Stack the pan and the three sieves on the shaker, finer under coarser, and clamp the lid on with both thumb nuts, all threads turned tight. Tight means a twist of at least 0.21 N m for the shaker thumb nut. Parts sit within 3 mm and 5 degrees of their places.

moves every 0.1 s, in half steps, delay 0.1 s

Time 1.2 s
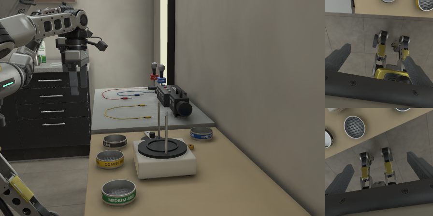C515 R435553504500600500500500400110e401509441 L407547579500600500500500400110e362499636

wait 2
L501498503500498500500
L502496508498496499500
L503496514497494498500e485506509
L503494521496492495500e479506510
L504492524496490495500e477510514
L503492528495488497500e475512517
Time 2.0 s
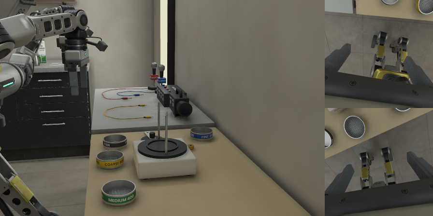C515 R435553504500600500500500400110e401509441 L408546582502600498504498400110e360500638

L503492535493486496500e471516519
L503490540492484495500e466522523
L502492542490482494500e463526524
L501494543490482494500e463530524
L500496545487484494500e464536527
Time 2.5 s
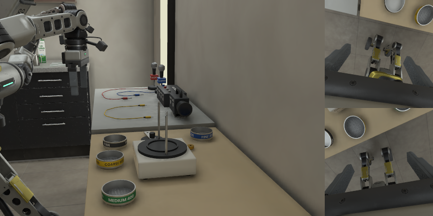C515 R435553504500600500500500400110e401510441 L408543592507599491518490402110e351505643

L499498547484484495500e466542528
L497502546483484496500e468546527
L497506541483486496500e473550528
L500510538482488495500e478554526
L501516536481488497500e484558525
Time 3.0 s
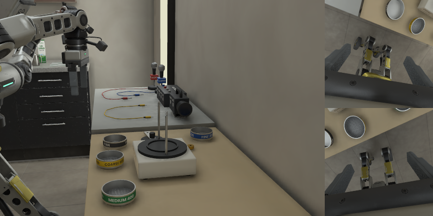C515 R435553504500600500500500400110e401510441 L408544604514596477531474409110e343517651

L502520530479492499500e492562523
L505522522479496499500e500564522
L509524513480498501500e509562520
L513526506482502503500e520560517
L515526498485506502500e529556514
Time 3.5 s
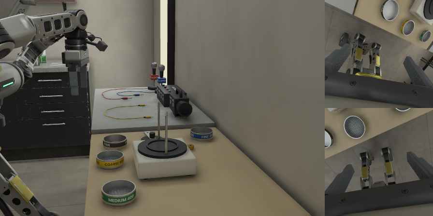C515 R435553504500600500500500400110e401510441 L409550611517589458537455419110e343538658

L518526487485508502500e536552511
L520524480489510502500e544548509
L522522474492514502500e551538506
L523520467495516504500e557532501
Re499496502 L523516465498516503500e562522497
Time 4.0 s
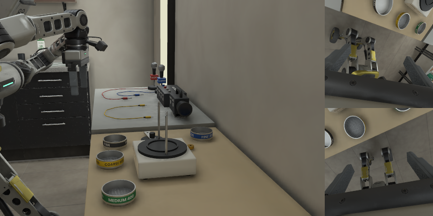C515 R435553504500600500500500400110e401510441 L414556608511584447530446421110e352548660

Re499498502 L522512462501518503500e559510493
Re500502500 L521508459506520502500e561500489
Re500500500 L520508458511518502500e561490487
L519506460513516501500e555486485
L515502462514516500500e551478483
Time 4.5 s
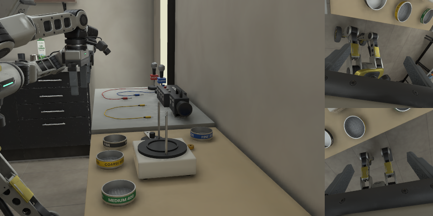C515 R435553504500600500500500400110e401509441 L421559596499587450517451414110e372549657

L513502468517516499500e548472481
L513500473520514499500e541464481
L511498476521510497500e535458479
L510498480521508497500e530460479
L510498485521508497500e526458478
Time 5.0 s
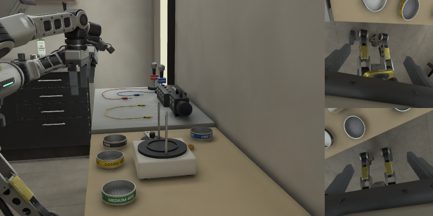C515 R435553504500600500500500400110e401509441 L424559588495594465506465406110e382542652

L509496489521506497500e518454479
L507494493522504495500e516458479
L507494497519502496500e509462482
L506494499518502497500
L504494500517500496500e505468484
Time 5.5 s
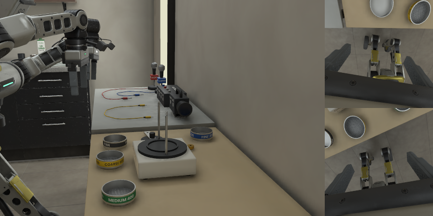C515 R435553504500600500500500400110e401509441 L426558586497599485500485401110e387530647

L506494502515500495500
L505494503512500496500e499474487
L503496502510500499500
L502496501506500499500
L502498501504500498500e498488496
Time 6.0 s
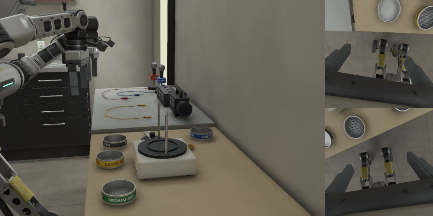C515 R435553504500600500500500400110e401509441 L428557586499600498500498400110e388523643

hold
hold
hold
hold
B502500499
B510500496
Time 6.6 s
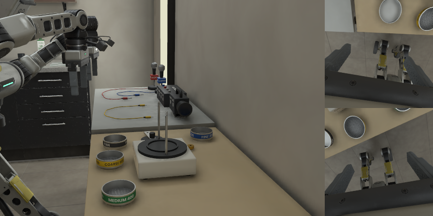C515 R435553504500600500500500400110e401509441 L428556586500600500499500400110e387522642

B525500490
B540499484
B550499480
B551499480
B544500483
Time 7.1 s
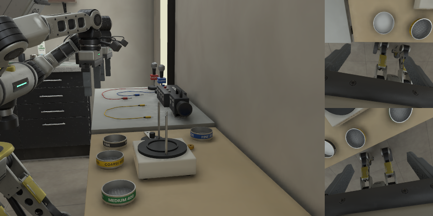C515 R449553499500600500495500400110e412509438 L446556582500600500495500400110e408522640

B531500488
B514500494
hold
L494498501
hold
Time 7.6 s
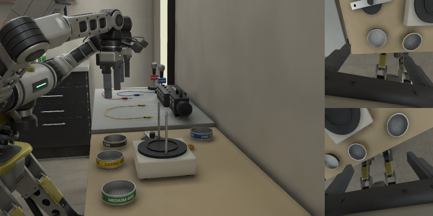C515 R462553495500600500491500400110e423509435 L462556577500600500491500400110e426522637

hold
hold
hold
L497514501500504500500
L493532500500508500500
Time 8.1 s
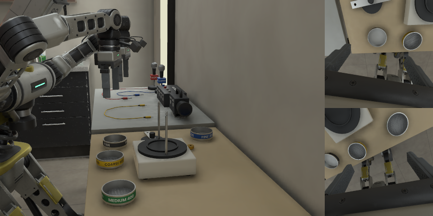C515 R462553495500600500491500400110e423509435 L461557577500600500491500400110e426522637

L486558500500516500500
L480582501500524500500
L477602502500530500500e493540522
L476612501500532500500e493544522
L473614502500532500500e495546518
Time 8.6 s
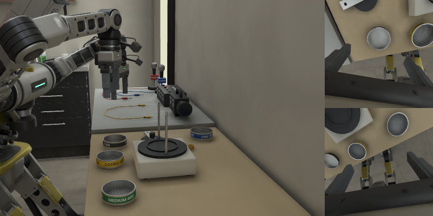C515 R462553495500600500491500400110e423509435 L457578578500600500471500404110e425530641

L473612502500532500500e496540514
L478604500500530500500
L483592501500526500500
L490568501500520500500
L497540501498512499500
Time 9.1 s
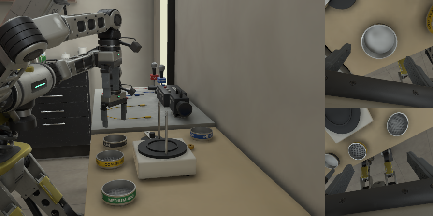C515 R462553495500600500491500400110e423509435 L451606578500600500446500416110e425541645

L500518500
hold
hold
hold
L500518500
L500538500
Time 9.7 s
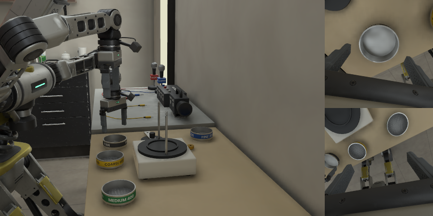C515 R462553495500600500491500400110e423509435 L451610578501600499443500418110e425544645

L501556498
L498566499
L498560499e515512491
L500542500e511510490
L500522500e505506496
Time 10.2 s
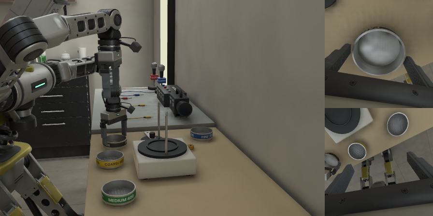C515 R462553495500600500492500400110e423509435 L450624578500600500443500418110e428548643

Le501504498
L500498500500500500500
hold
L500500500500500500460
L500500500500500500460
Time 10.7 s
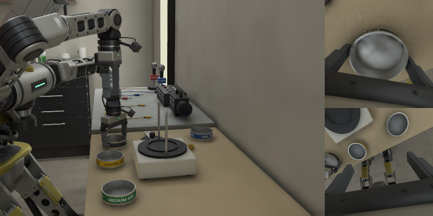C515 R462553495500600500491500400110e423509435 L450627578500600500443500418110e429548643

L500500500500500500460
L500500500500500500490
L500498500500500500490
L500482500500500500490
L504460498
L518432483
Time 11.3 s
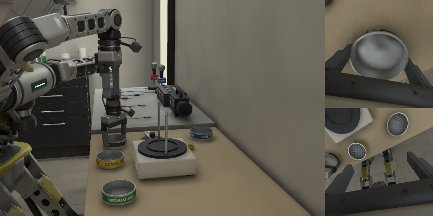C515 R462553495500600500491500400110e423509435 L450625578500600500443500418101e428548643

L533410467
L545398453
L552394445e542444449
L555394443e541444443
L555394443e536446440
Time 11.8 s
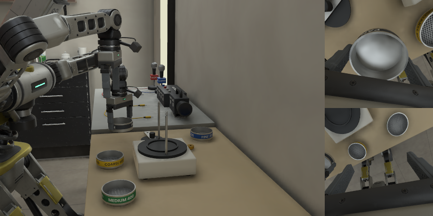C515 R462553495500600500491500400110e423509435 L460601568500600500443500418101e435537636

L555394443e534450436
L555394443e530452431
L555394443e526452426
L557396441e523454420
L560398439e520458409
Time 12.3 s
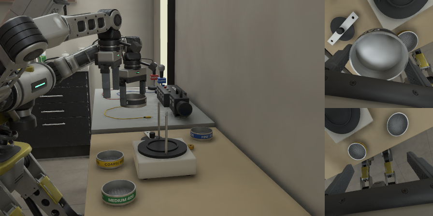C515 R462553495500600500491500400110e423509435 L476569551500600500443500418101e445521613

L564408437e517464399
L566438433
L567468432
L568506434
L561554442
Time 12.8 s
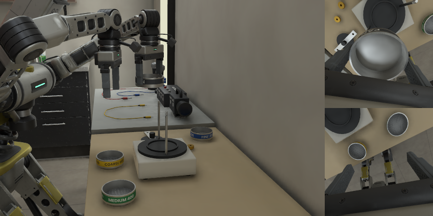C515 R462553495500600500491500400110e423509435 L492552535500600500443500418101e449516589

L545596460
L525622483
L508632498
L502628504e519550526
L502606501e512540515
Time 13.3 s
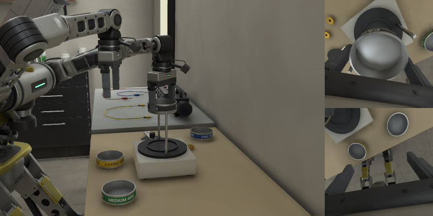C515 R462553495500600500491500400110e423509435 L501577525500600500443500418101e455529580

L500572500500500500500
L499540502
L499514502
L500502500
hold
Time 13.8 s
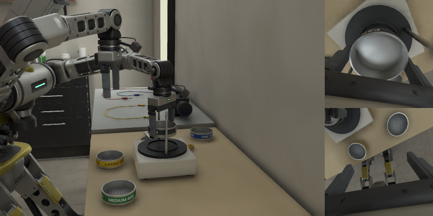C515 R462553495500600500491500400110e423509435 L501594525500600500443500418101e457536583

hold
L500516500
L499532502
L501540503
L502540501
L500532500
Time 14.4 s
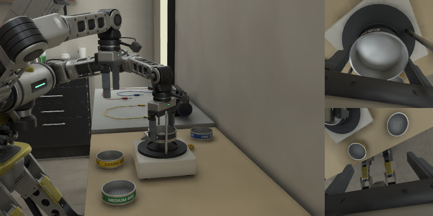C515 R462553495500600500491500400110e423509435 L501600526500600500443500418101e457539583

L500522500
L500516500
L500514500
L500508500
L500502500
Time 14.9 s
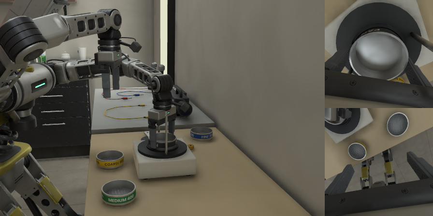C515 R462553495500600500491500400110e423509435 L501607526500600500443500418101e458542583

hold
hold
L500502500500500500510
hold
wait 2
L500492500
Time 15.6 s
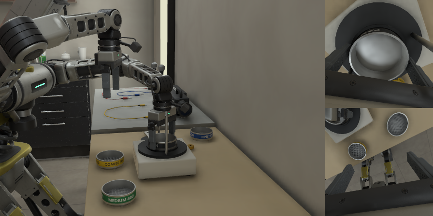C515 R462553495500600500491500400110e423509435 L501607526500600500443500418110e458542583

L500476500
L500446500
L500414500
L500392507500498500500
L501382517500494500500
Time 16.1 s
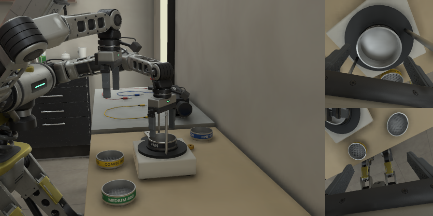C515 R462553495500600500491500400110e423509435 L501590526501600500443500418110e456534583

L505390544500486500500
L511410576500476500500e484454544
L514436601502468501500e482464562
L514456616501464503500e483480572
L517472622499462502500e479490577
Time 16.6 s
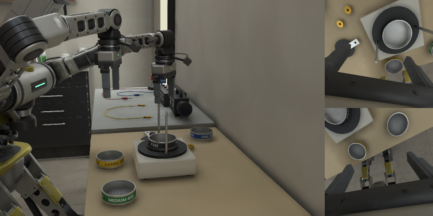C515 R462553495500600500491500400110e423509435 L504568544500600500461500408110e453525592

L517480625500462500500
L517484625500462500500
L517490625500460500500
L518496621502462501500
L515500614502466501500
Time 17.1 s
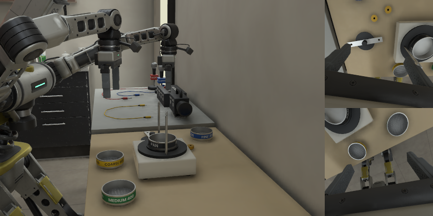C515 R462553495500600500491500400110e423509435 L509564579500600499497499400110e447524611

L511500590501472498500
L509500560501480498500
L506500532500490500500
hold
L501500503
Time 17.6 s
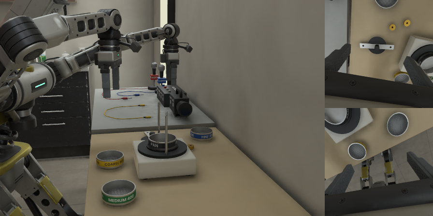C515 R462553495500600500491500400110e423509435 L511564597500600499516499401110e444526619

hold
hold
B504500500
B516500500
B532500500
B544500500
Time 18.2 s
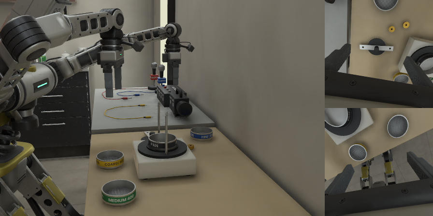C515 R466553495501600500492500400110e425509435 L515563596501600499516499401110e447526618

B545500500
B537500500
L496498500 B521500500
hold
hold
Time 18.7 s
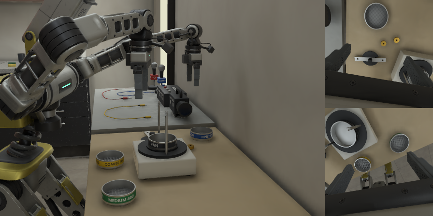C515 R486553493500600500491500400110e445509433 L534564595500600500516500401110e467526617

hold
hold
hold
hold
R494514494500502500500 L505516503
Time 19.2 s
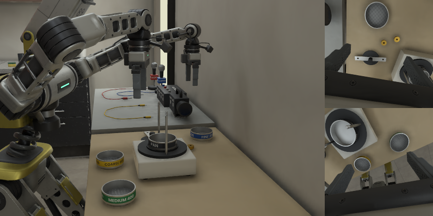C515 R484553493500600500491500400110e445509433 L533564595500600499516499401110e466526617

R489534484500506500500 L513536506500498500500
R482564469500512500500 L525568513500496500500
R473588457500516500500 L534594517500494500500
R466606450500520500500e476540442 L539612520500494500500
R463612446500520500500e472542444 L541616521500494500500
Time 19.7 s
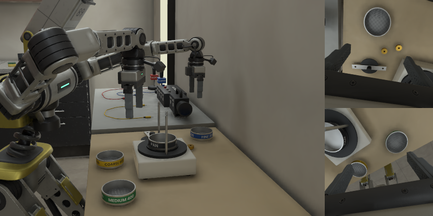C515 R478572484500600500479500402110e441517422 L540584599500600499520499402110e470535616

R463614446500520500500e471548446 L538614519500494500500
R464612449500520500500e472554451 L531606515501494498500
R466608452500520500500e473552457 L519578507501496498500
R471598460500518500500e480546468 L508548503
R485574476500514500500 L502522501498498499500
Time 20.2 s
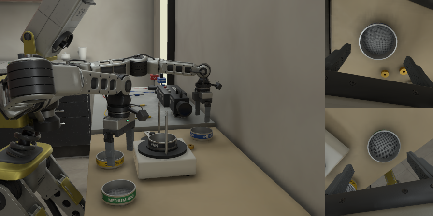C515 R470600472500600500463500407110e435528411 L547607602500600500524500403110e475547610

R495548492500508500500 L500508500
R500524500
hold
hold
hold
R500516500 L499518502
